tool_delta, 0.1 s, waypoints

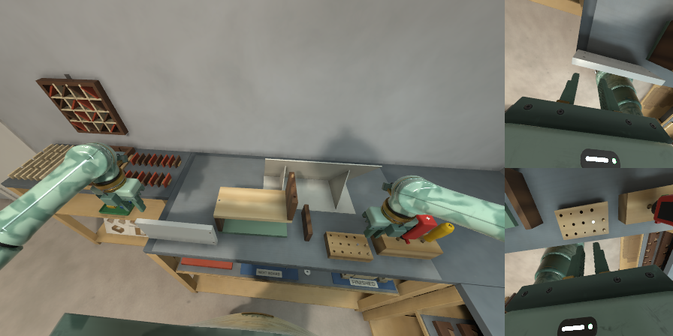R 375 549 248, 0 100 0, 100 0 -2, 17. L -373 498 312, 0 100 1, 100 0 -8, 36. Base. Head 5 46. Camera 734, 0 72 70, 100 0 0

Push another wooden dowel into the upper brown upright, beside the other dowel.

R489518555500500505500 L500500500500500501500 B500500500 E498500
